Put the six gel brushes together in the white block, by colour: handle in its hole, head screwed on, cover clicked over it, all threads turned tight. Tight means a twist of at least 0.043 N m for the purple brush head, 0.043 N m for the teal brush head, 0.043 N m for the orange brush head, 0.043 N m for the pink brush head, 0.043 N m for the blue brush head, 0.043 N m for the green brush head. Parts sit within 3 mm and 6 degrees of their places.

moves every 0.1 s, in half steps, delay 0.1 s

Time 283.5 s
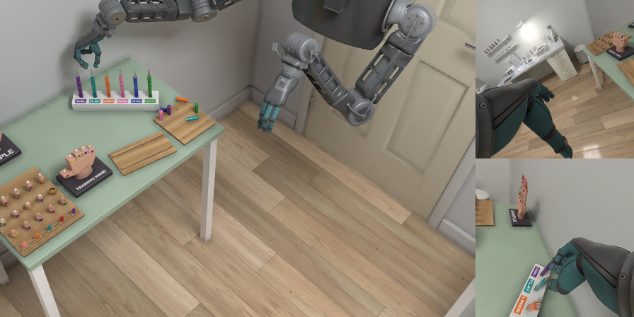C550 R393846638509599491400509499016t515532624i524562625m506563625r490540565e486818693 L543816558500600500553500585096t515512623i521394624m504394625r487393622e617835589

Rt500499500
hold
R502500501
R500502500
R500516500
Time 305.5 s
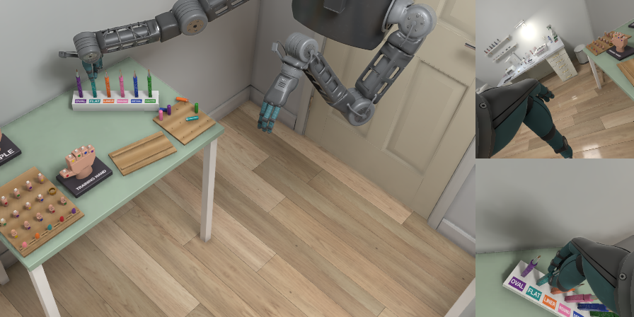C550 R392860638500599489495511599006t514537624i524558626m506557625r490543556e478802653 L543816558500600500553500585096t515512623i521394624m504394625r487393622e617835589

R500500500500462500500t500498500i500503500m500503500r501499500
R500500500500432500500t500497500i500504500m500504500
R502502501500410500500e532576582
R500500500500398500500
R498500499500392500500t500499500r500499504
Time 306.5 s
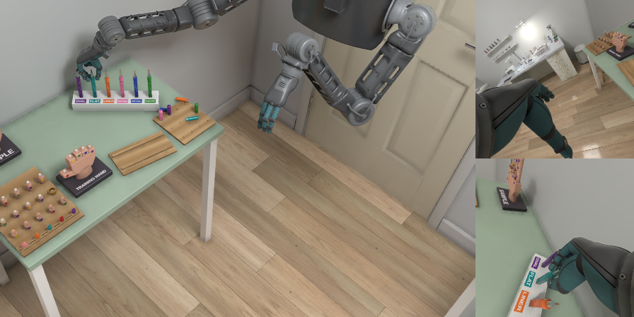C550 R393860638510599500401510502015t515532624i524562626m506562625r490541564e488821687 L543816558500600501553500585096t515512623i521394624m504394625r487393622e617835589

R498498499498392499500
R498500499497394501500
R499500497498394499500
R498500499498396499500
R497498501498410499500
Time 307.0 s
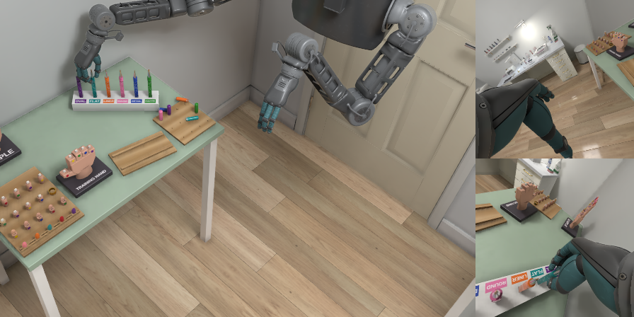C550 R393860638506599508442510419015t515532624i524562626m507562625r490540566e483814695 L544816558500600500553500585096t515512623i521394624m504394625r487393622e617835589

R498498499499448502500
hold
hold
hold
R500500500t500504500i500494499m500495500
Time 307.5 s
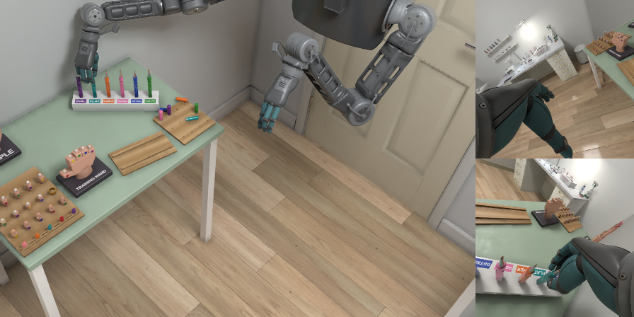C550 R393859638503600509470509405015t515532624i524562626m507562625r490540566e478809690 L544816558500600500553500585096t515512623i521394624m504394625r487393622e617835589

R500502500501504498500
R502502501501508498500i500495500
R500502500500516500500t499500500i499500500m499500500
R500502500500546500500t500505498i499499499m499499499r500500499
R500502500500580500500t501509497i499497498m499497498r500500497e536544522
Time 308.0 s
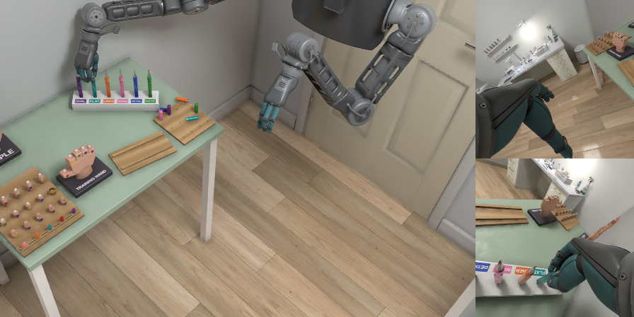C550 R392860638504600509461510408009t515534624i523558625m506559625r490540566e479810691 L543816558500600500553500585096t515512623i521394624m504394625r487393622e617835589

R500502500500600500500t502510497i500496499m500495498e542552510
R500500500500606500500i499495499r500500497
R498498499499608502500r500500497
R499500502499608502500i499495498m500495498
R499500502500610500500r500500497
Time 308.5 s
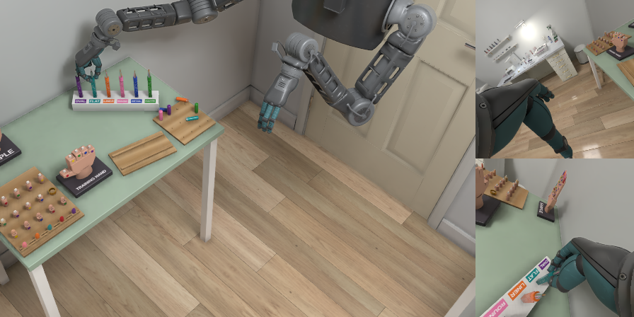C550 R393860638510599502404510473006t515536623i523557625m506558625r490540562e487820692 L543816558500600500553500585096t515512623i521394624m504394625r487393622e617835589

R497500501500610500500r500501497
R498498499502610501500
R500500500502610501500t501509497r500501497
R502500501501610498500
R500500500501610498500
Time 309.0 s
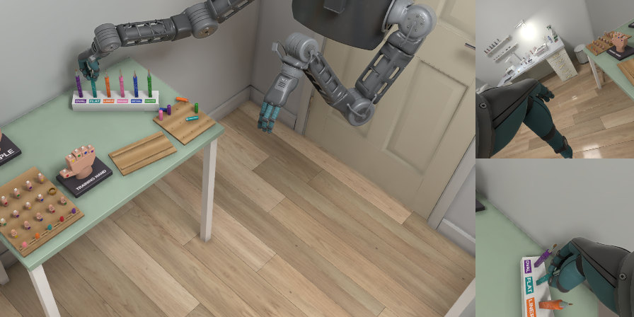C550 R393860638507599492424511564006t515536623i524557625m506558625r490541557e487822675 L544816558500600500553500585096t515512623i521394624m504394625r487393622e617835589

R500498500503600499500r500501499
R500498500502590501500
R502500501500576500500
R502500501500546500500
hold
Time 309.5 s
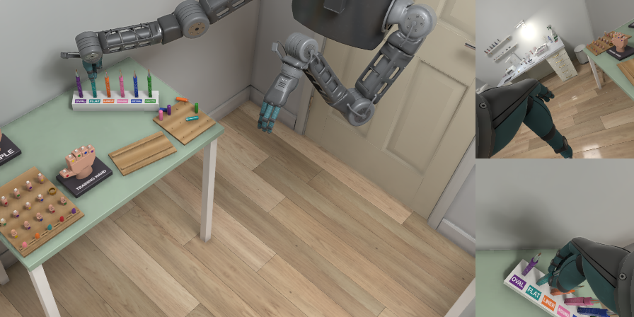C550 R392860638500599488494512599006t515536623i524557625m506558625r490542556e479805654 L543816558500600500553500585096t515512623i521394624m504394625r487393622e617835589

hold
hold
R500498500500496500500t501507498i499496499m500496498r500501500
R499498497500488500500t501503499i500498499m500498499
R500500500500460500500t500499500i500501500m500501500r500499500
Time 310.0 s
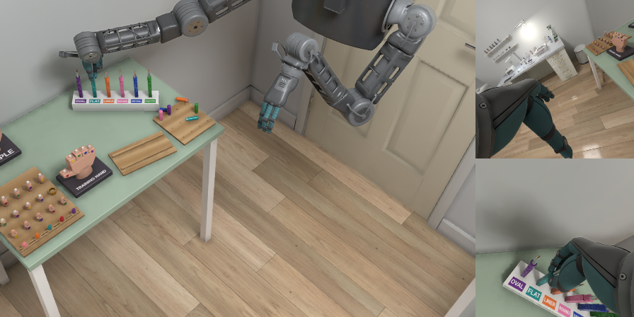C550 R392860638500599489494511599006t515536623i524557625m506558625r490543556e478803653 L543816558500600500553500585096t515512623i521394624m504394625r487393622e617835589

R500500500500432500500t500498500i500502500m500503500r500499500
R502502501500412500500
R500502500500400500500i500501500
R498500499500392500500e526548595
R500500500500390500500i500501500m500501500
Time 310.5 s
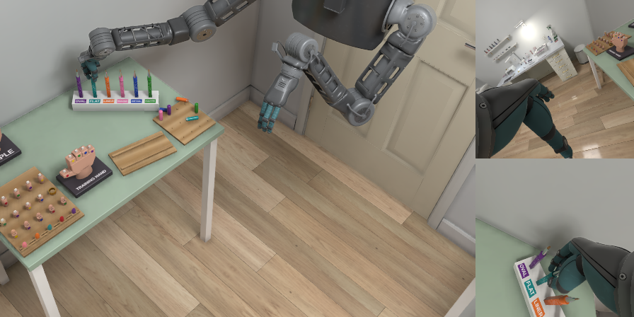C550 R393860638506599491439511579011t515534624i524559625m506561625r490542556e485819667 L543816558500600501553500585096t515512623i521394624m504394625r487393622e617835589

R500498500500390500500t500499500i500501500r500499503
R500500500498390499500i500502500r500499505
R498498499498390499500t500498500r500499507
R497498501498390499500t500498501r500499506
R497498501498392499500r500499505
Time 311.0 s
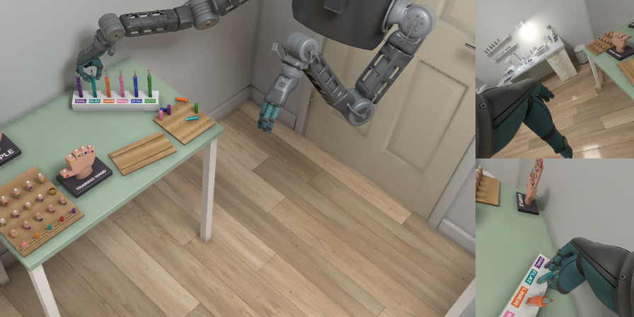C550 R393860638510599502402510483014t515533624i524561625m506561625r490541562e489822688 L544816558500600501553500585096t515512623i521394624m504394625r487393622e617835589

R497500501498394499500
R498500499498394499500r500500501
R498498499498394499500
R498498499497410501500
R498498499497450501500r500500501
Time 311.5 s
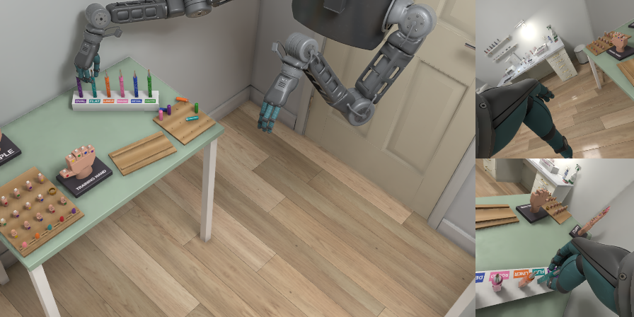C550 R393860638505599509456510411015t515532625i524562625m506561625r490540565e482813692 L543816558500600500553500585096t515512623i521394624m504394625r487393622e617835589

hold
R501502503500498500500
hold
hold
hold
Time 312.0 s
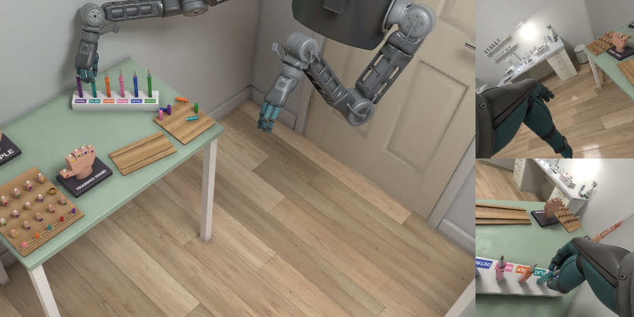C550 R392860638503600508469509405015t515532625i524562625m506561625r490540566e479810689 L543816558500600500553500585096t515512623i521394624m504394625r487393622e617835589

Re494484515
Re488472527
Re486468531
Re488470527
R501498498500500500500e488468523
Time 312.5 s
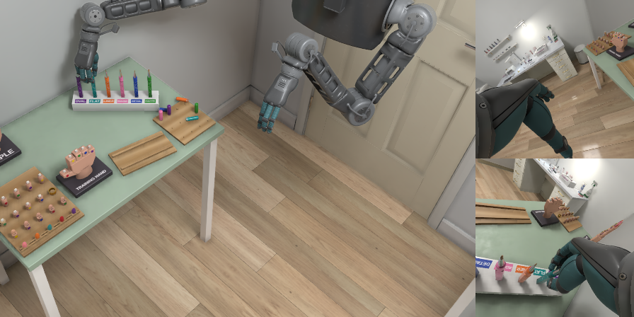C550 R392860638503600509469509405015t515532625i524562625m506561625r490540566e477806693 L543816558500600500553500585096t515512623i521394624m504394625r487393622e617835589

Re487466519
R500500500e488468517
R499500502e493478512
hold
hold
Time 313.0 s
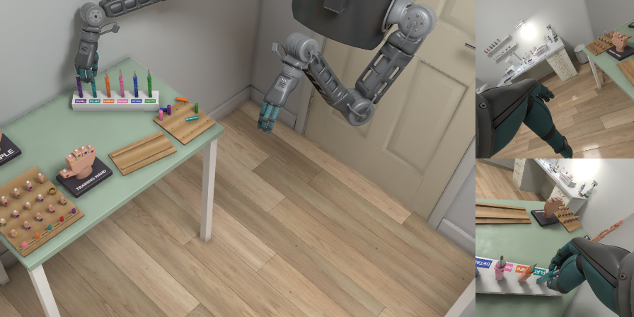C550 R392860638503600509469509405015t515532625i524562625m506561625r490540566e474798698 L543816558500600500553500585096t515512623i521394624m504394625r487393622e617835589

hold
R500502500500502500500t500506500i500496501m500496501
R500502500500504500500
R501500498500506500500t500505500i500495500m500496500
R500500500500514500500t500504499m500498499r500500499
R500500500500540500500t501508497i499496498m500497498r500500498
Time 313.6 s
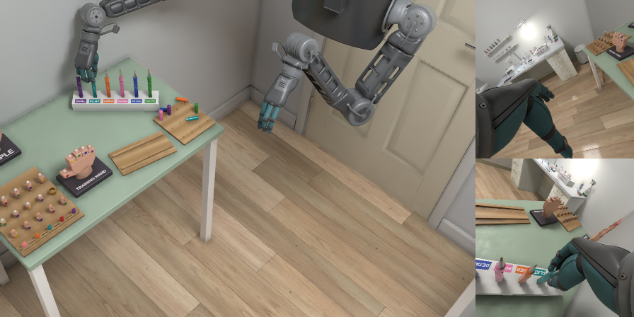C550 R393860638503600509467509406008t515535625i524559626m506558626r490540566e474798699 L543816558500600500553500585096t515512623i521394624m504394625r487393622e617835589

R499500502501566498500t501510496m500496498r500500497
R500500500500580500500i499496498r500500497e516508533
R501500498500588500500t502510497i499495498r500500497e524538515
R501502498498592499500m499495498r500500497e529560493
R500500500500598500500r500500497
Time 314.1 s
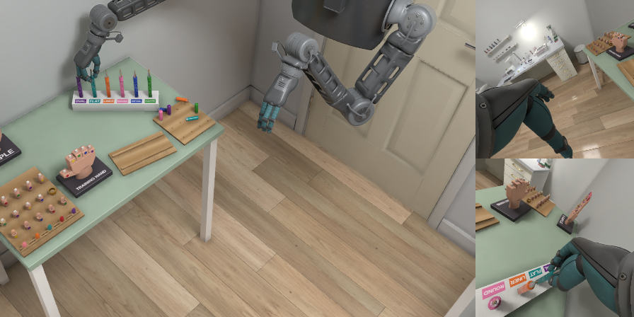C550 R393860638508599506422510438006t515537624i524558625m507558625r490540563e478800706 L543816558500600500553500585096t515512623i521394624m504394625r487393622e617835589

R499500502500602500500r500500497
R497498501502606501500
R497500501500610500500i498494498r500501497
R500500500500612500500
R500500500502610501500
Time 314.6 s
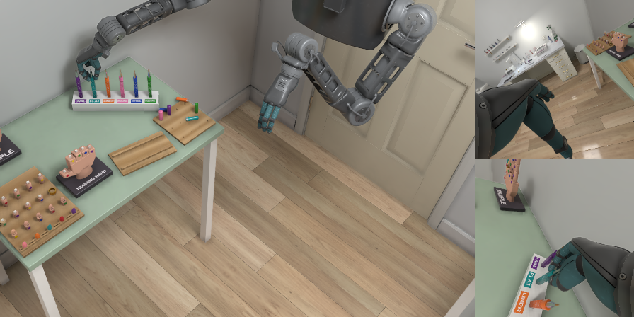C550 R393860638510599496403511523005t515538624i524558625m506557625r490540558e480809696 L543816558500600500553500585096t515512623i521394624m504394625r487393622e617835589

R500500500503610499500m500497498r500501499
R501500498503608499500
R503498499503598499500
R502498501502586501500r500502499
R502498501500574500500
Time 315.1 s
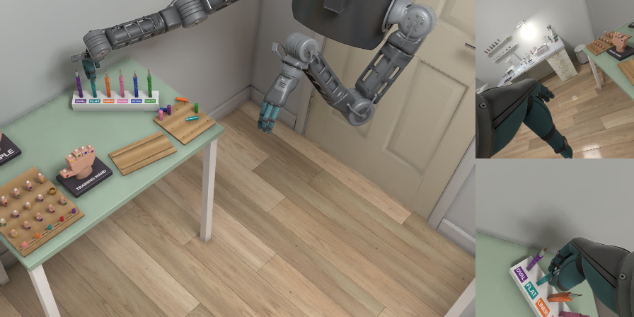C550 R392860638504599489463511592005t515538624i524559625m506557625r490542556e478808669 L543816558500600500553500585096t515512623i521394624m504394625r487393622e617835589

R502498501500544500500
hold
hold
hold
R500500500500498500500t501507498i499496499m500498499
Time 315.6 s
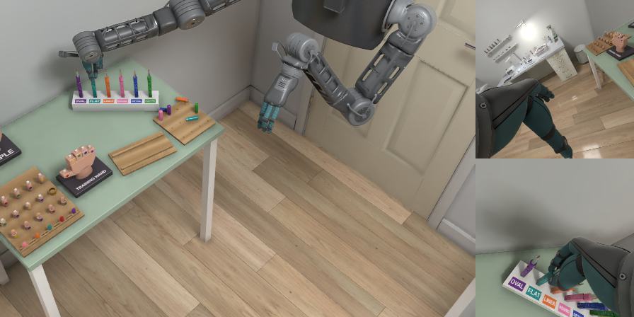C550 R393860638500599488497512599005t515538624i524558625m506557624r490544556e475800658 L543816558500600500553500585096t515512623i521394624m504394625r487393622e617835589

R498500499500490500500t500502500i500499500m500499500
R498500499500462500500t500499500i500501500m500501500
R500500500500432500500t500496500i500503500m500503500
R501502503500414500500
R499502502500406500500e513534604
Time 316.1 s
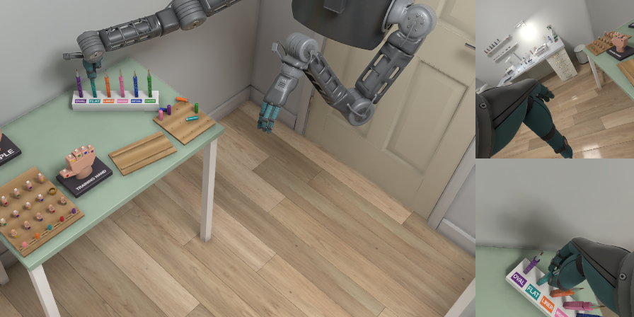C550 R392860638503599489472511595009t515536624i524561626m506558625r490544556e477807666 L543816558500600500553500585096t515512623i521394624m504394625r487393622e617835589

R498500499500400500500t500498500r500499502
R501500498500398500500m500501500r500499505
R501500498498398499500t500498500r500497506
R500500500498400499500m501501501r500498507
R498498499498400499500
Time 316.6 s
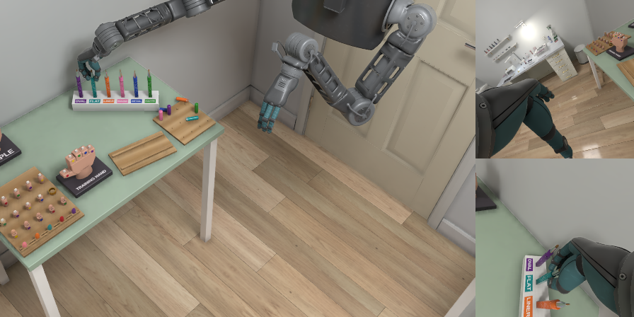C550 R393860638510599496408510539014t515533624i524562626m506561625r490542560e480811691 L544816558500600501553500585096t515512623i521394624m504394625r487393622e617835589

R498498499498400499500r500499504
R498500499498402499500
R497500501497406501500e492468529
R497498501497408501500m500501500
R497498501498410499500
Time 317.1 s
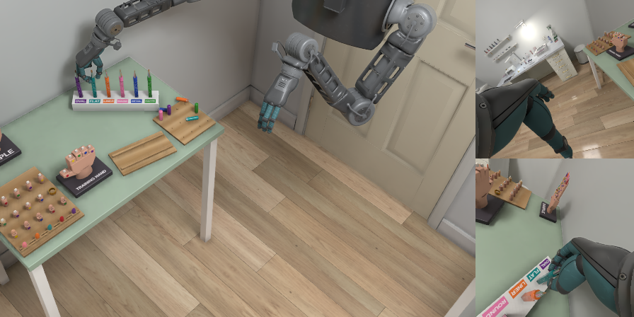C550 R393860638509599505412510454015t514532624i524562626m507561626r490540566e480805704 L544816558500600500553500585096t515512623i521394624m504394625r487393622e617835589

R498500499498412499500
R501500498500410500500
R500500500500412500500
R501498498500440500500
R501500498500474500500
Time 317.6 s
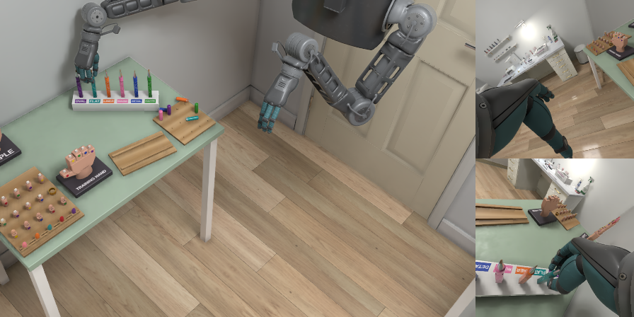C550 R393860638503600509471510405016t514532624i524562626m507562626r490540566e476802695 L544816558500600500553500585096t515512623i521394624m504394625r487393622e617835589

hold
hold
R498498499
Rt501504501i500494500m500494500
R498500499500502500500
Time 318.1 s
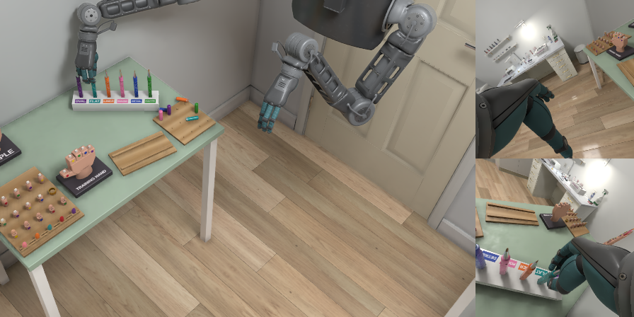C550 R393860638502600509482510402016t514532624i524562626m507562626r490540566e474801692 L543816558500600500553500585096t515512623i521394624m504394625r487393622e617835589

R500502500500506500500t501505500
R500502500500508500500t500504499i500498499m500498499
R500502500500528500500t501508497i499497498m499497498r500501498
R500502500500562500500t501509497i499496498m499496498r500500497e522520549
R502502501500586500500t501510497i499495499m499495498e536544542
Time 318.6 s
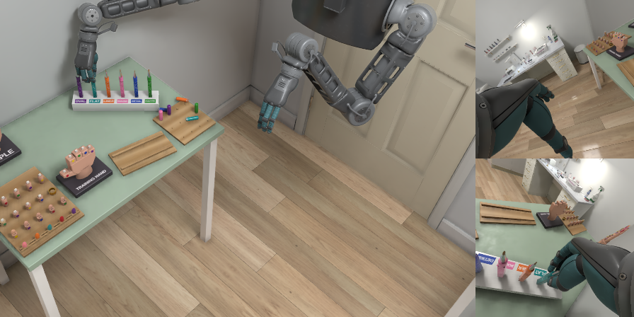C550 R392860638503600509477510403008t515535625i524557626m507558626r490540566e475802694 L543816558500600500553500585096t515512623i521394624m504394625r487393622e617835589

R500500500500594500500t501510497i499494499m500495498r500500497e541556520
R498500499500598500500t501510497i499494498r500500497
R497500501500600500500t501511497i499493498m500495498
R499500502500600500500r500501497
R500500500500600500500
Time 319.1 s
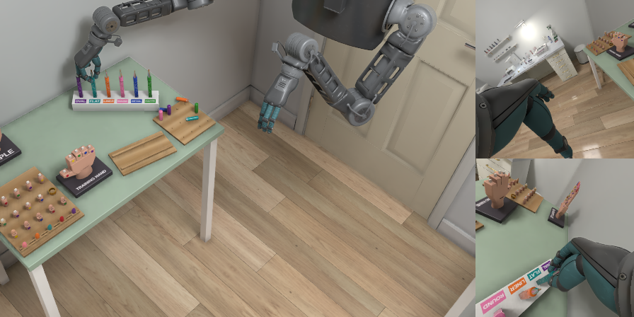C550 R393860638510599504412511454006t515536624i524557625m506557625r490540561e483812700 L543816558500600500553500585096t515512623i521394624m504394625r487393622e617835589

R500500500500602500500
R500500500502602501500t502508497i498496498m500496498r500501498
R499500502502602501500t502506498i499497499m500497499
R500500500502602501500t502504499i499498499m500498499r500501499
R500500500500600500500t502507498i499497499m500496498r500500501
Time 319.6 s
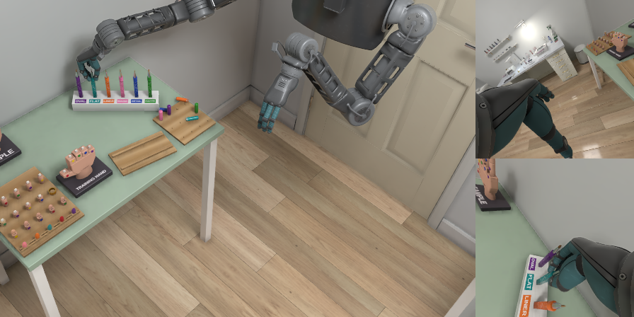C550 R393860638509599494409511541006t514536624i524556625m506557625r490542557e483817687 L543816558500600500553500585096t515512623i521394624m504394625r487393622e617835589

R500500500500600500500t503510497i499495498m500495498r500501500
R501500503503598499500t504511497
R501498503503590499500t505512497r500501498
R499498502502580501500t506511497
R499498502500554500500t507510497
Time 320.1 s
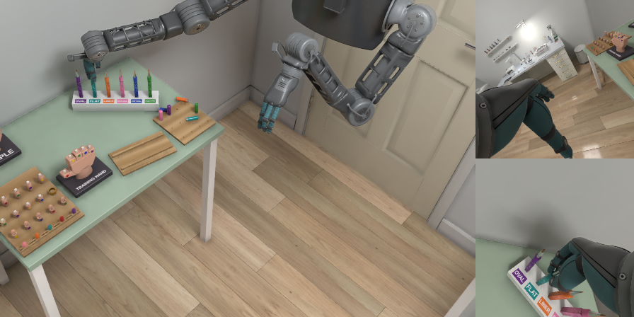C550 R392860638503599489473511596005t511536624i524555625m506557625r490543557e479809662 L543816558500600500553500585096t515512623i521394624m504394625r487393622e617835589

R501498503500524500500t508508498i498497499m500496498
R501500503t508506498i498498499m500496498
Rm500497498r500500501
Rt506505499r500499501
Rt502503500i500498500m500499500
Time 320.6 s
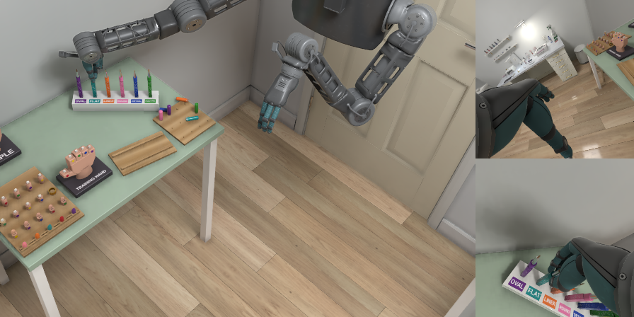C550 R393860638500599489497511599006t512535624i524556625m507556625r490543556e477801656 L544816558500600500553500585096t515512623i521394624m504394625r487393622e617835589

R498498499500494500500t499500500i501500500m500501500r500500499
R498498499500472500500t499498500i500502500m500503501
R500500500500442500500t500496500i500504500m500505500
R502502501500420500500
R502502501500404500500t501498500i500503500r500500501
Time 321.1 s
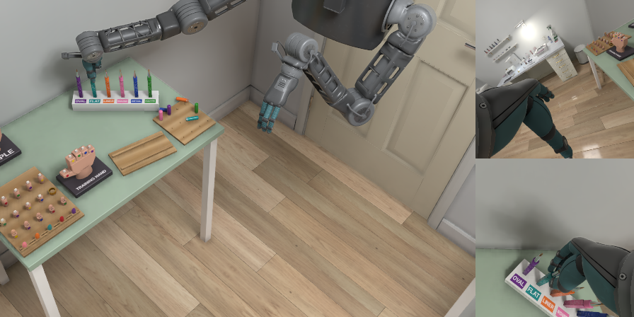C550 R392860638502599489477511597011t511533624i524558625m507559625r490543556e479808661 L543816558500600500553500585096t515512623i521394624m504394625r487393622e617835589

R498500499500392500500t502500500r500499505
R498500499500388500500t503500500r500498507e517522610
R500498500500394500500i500501500r500497507
R500498500500432500500t502500500r500499505
R498498499498472499500r500500504
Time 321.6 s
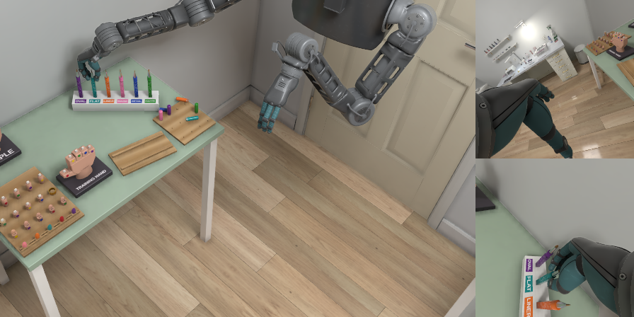C550 R393860638509599496409510540015t514531624i524561625m507562625r490541562e484817686 L543816558500600501553500585096t515512623i521394624m504394625r487393622e617835589

R499500497r500500502
hold
Rt500503500i500497500m500498500
Rt500505500i500495500m500495500
Ri500495500
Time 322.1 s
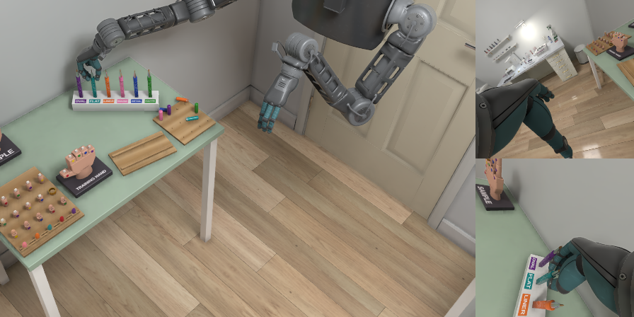C550 R393860638510599496405511528015t515532624i524562625m507562625r490540566e484817689 L543816558500600500553500585096t515512623i521394624m504394625r487393622e617835589

Ri499498499m500499499
Rt501509497i499496498m499497498r500500499
Rt502515494i498493497m499495497r500500497
Rt502516494i498492497m499494497
R500500500500518500500i498490497m500493498r500500497
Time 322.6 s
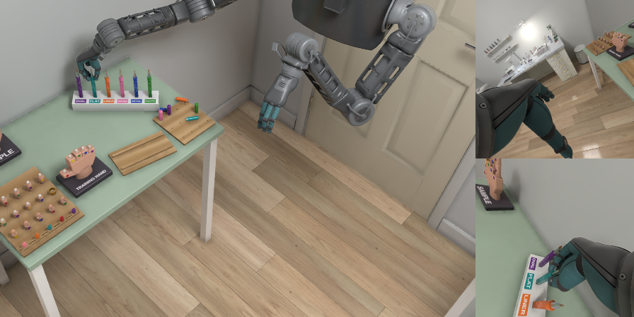C550 R393860638510599496405511528006t515537624i524559625m506557624r490540565e484817689 L543816558500600500553500585096t515512623i521394624m504394625r487393622e617835589

R498500499500542500500t502514495m500494498r500500497
R498500499500558500500
R500500500500562500500t503513495i498491497r500500497
R502500501502560501500t505516494m500493496r500501497
R502500501502556501500t506513496i499493498m500494497
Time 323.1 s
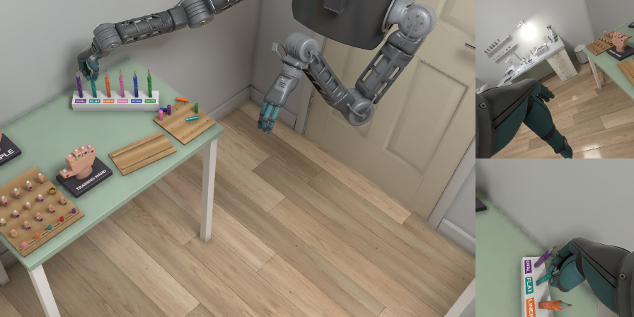C550 R392860638508599492421511560005t512537623i524557625m506557625r490540560e483817680 L543816558500600500553500585096t515512623i521394624m504394625r487393622e617835589

R502498501502550501500t507514496r500501498
R502498501500546500500t508516494i498493497m499492496r500501498
R500500500500540500500t508518493i497491496m499491496
R500500500500536500500t509519493i497490496r500501499
R499498502502532501500t510519493r500501499
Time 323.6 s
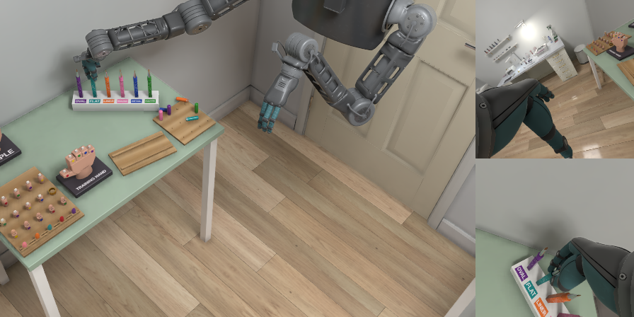C550 R393860638504599490454511588003t510538623i524556625m506556624r490542556e481813668 L543816558500600500553500585096t515512623i521394624m504394625r487393622e617835589

R499498502500530500500
R501498503500522500500t511519492m499491495
hold
Rt513519492
hold
